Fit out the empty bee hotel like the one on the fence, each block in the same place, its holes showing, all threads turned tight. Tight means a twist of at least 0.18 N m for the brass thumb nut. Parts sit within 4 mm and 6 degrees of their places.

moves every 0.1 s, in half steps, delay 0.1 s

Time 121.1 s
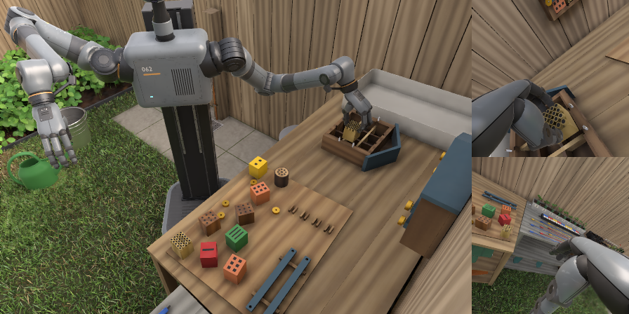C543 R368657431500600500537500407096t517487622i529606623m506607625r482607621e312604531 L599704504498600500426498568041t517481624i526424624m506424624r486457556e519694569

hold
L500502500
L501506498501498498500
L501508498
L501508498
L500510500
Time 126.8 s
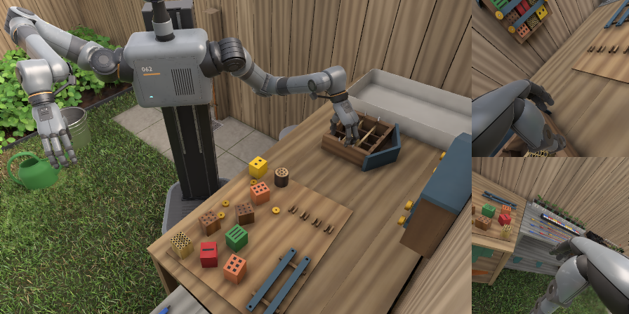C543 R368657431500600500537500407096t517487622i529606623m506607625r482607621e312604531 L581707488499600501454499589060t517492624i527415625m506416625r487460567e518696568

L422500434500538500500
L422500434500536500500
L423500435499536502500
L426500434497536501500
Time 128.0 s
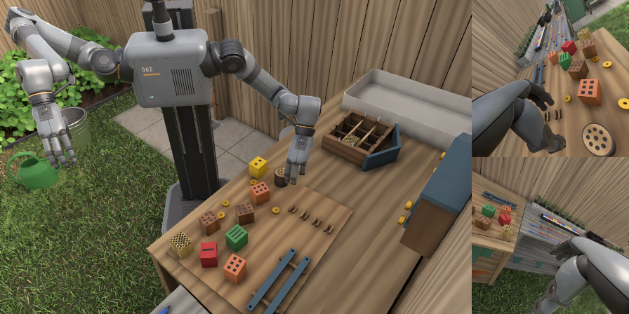C543 R368657432500600500537500407096t517487622i529606623m506607625r482607621e312604531 L532707443500600502536498593060t517492624i527415625m506416625r487460567e533696543

L425498436497536501500
L425500436497536501500
L425500436499536502500
L426498434499536502500
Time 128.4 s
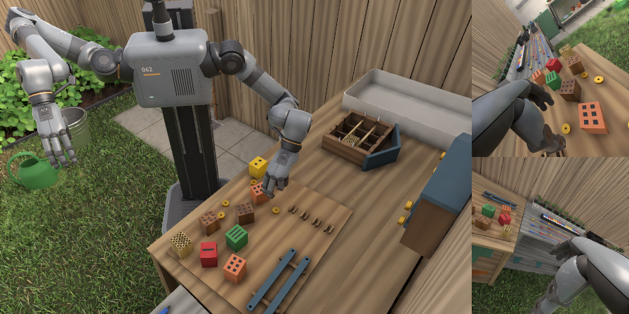C543 R368657432500600500537500407096t517487622i529606623m506607625r482607621e312604531 L515707429500600501560499580060t517492624i527415625m506416625r487460567e536694526

L424500433500538500500e489492409
L426500434498538499500
L424498433497536501500
L426498434499536502500
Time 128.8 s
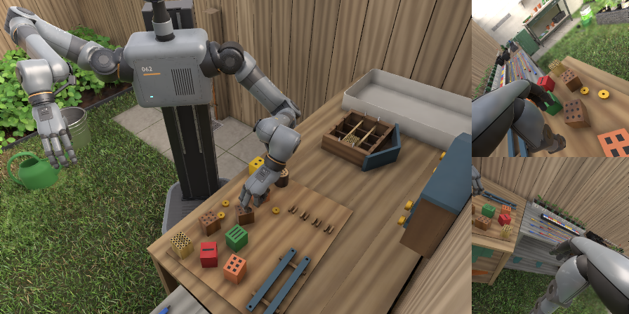C543 R368657431500600500537500407096t517487622i529606623m506607625r482607621e312604531 L499707414501600501580499560060t517492624i527415625m506416625r487460567e533691506

L424498433499536502500
L426498434497536501500
L426500434497536501500
L426500434500536500500
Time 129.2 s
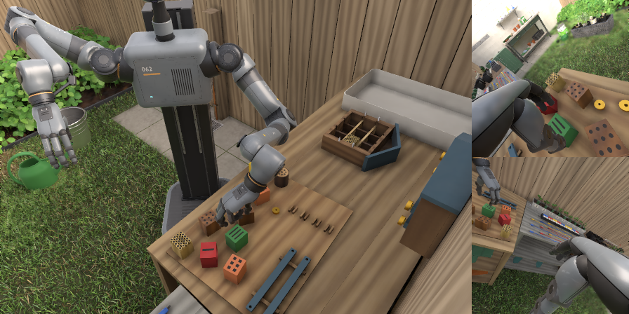C543 R368657431500600500537500407096t517487622i529606623m506607625r482607621e312604531 L483707399500600501594499535060t517492624i527415625m506416625r487460567e525685486

L428502435500536500500
L432510440497534501500
L444524448497530501500
L463536467499522502500
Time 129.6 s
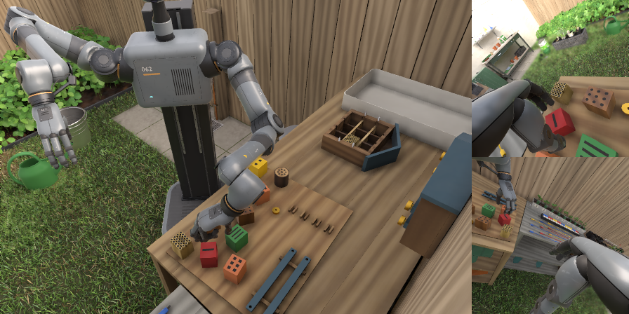C543 R368657431500600500537500407096t517487622i529606623m506607625r482607621e312604531 L468710386501600501600499510060t517492624i527415625m506416625r487460567e511676469

L483536484500512500500
L496524495498504499500
hold
hold
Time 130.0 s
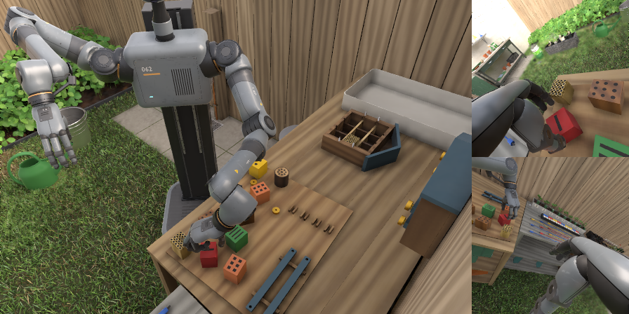C543 R368657431500600500537500407096t517487622i529606623m506607625r482607621e312604531 L466715384501600501600499504060t517492624i527415625m506416625r487460567e507675467

hold
L500514500
L498528499
L498532499
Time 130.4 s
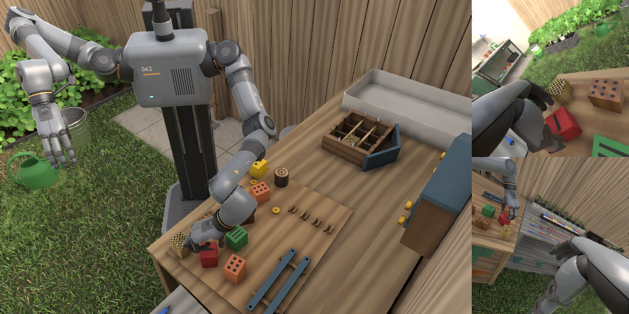C543 R368657431500600500537500407096t517487622i529606623m506607625r482607621e312604531 L465718384501600500600499504060t517492624i527415625m506416625r487460567e506676467

L501528498
L502516501
hold
L500500500
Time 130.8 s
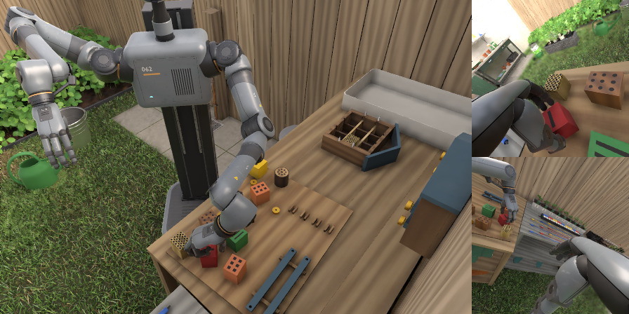C543 R368657431500600500537500407096t517487622i529606623m506607625r482607621e312604531 L466722384501600500600499504060t517492624i527415625m506416625r487460567e506677467

L500500500
Lt500498500i500503500m500503500
Lt500496500i500505500m500505500
Lt500496500m500505500
Lt500496500i500505500m500505500
Lt500496500i500505500m500505500
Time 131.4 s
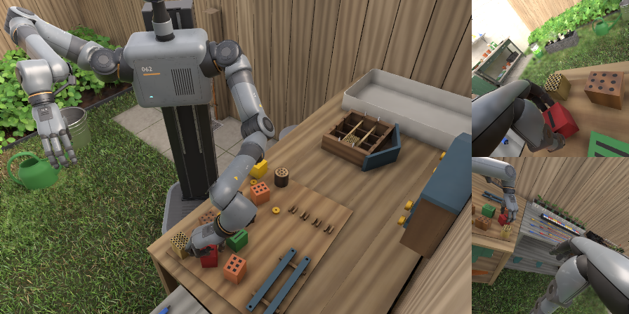C543 R368657431500600500537500407096t517487622i529606623m506607625r482607621e312604531 L465722384501600500600499504051t517488624i527420625m506420625r487460567e506677467

Lt500496500i500505500m500505500
Lt500496500i500505500m500505500
Lt500500499i500501500m500501500
Lt501486498i500506499m500506498r500500499
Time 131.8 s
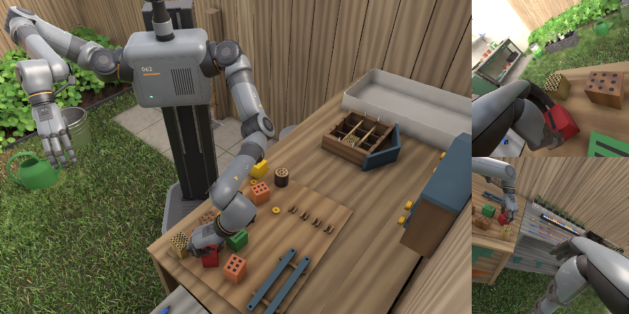C543 R368657431500600500537500407096t517487622i529606623m506607625r482607621e312604531 L465722384501600500600499504044t517486624i526425625m506425625r487460567e506677467

Lt502471493i499513497m500513495r500500497
Lt503461488i499519495m500518493
Lr500500497
Lt504461488i498520495m500520494r500500497
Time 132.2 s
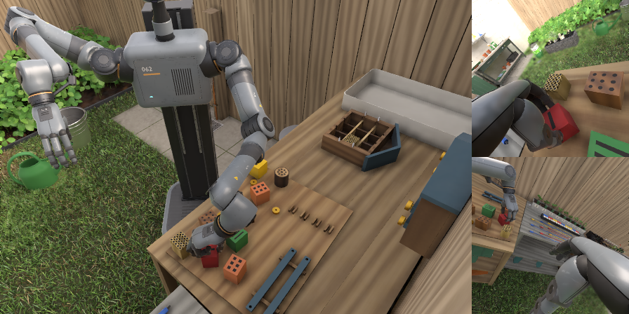C543 R368657431500600500537500407096t517487622i529606623m506607625r482607621e312604531 L466722384501600500600499504041t516483623i526426624m506426624r487460564e506677467

Lr500500497
Lr500500497
L500496500
L500482500r500499497
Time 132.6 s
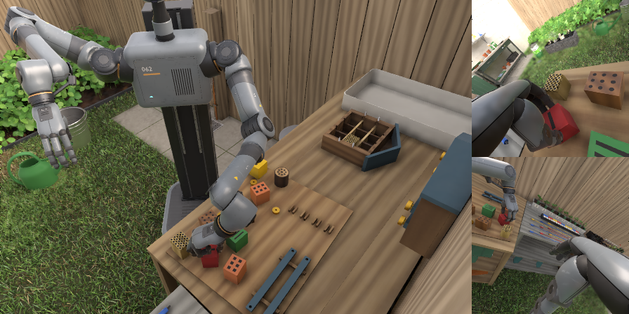C543 R368657431500600500537500407096t517487622i529606623m506607625r482607621e312604531 L466722384501600500600499504041t516483623i526426624m506426625r487460560e506677467

L500464500
L499442502
L503424504500498500500t505461488r500499499
L511412510500492500500
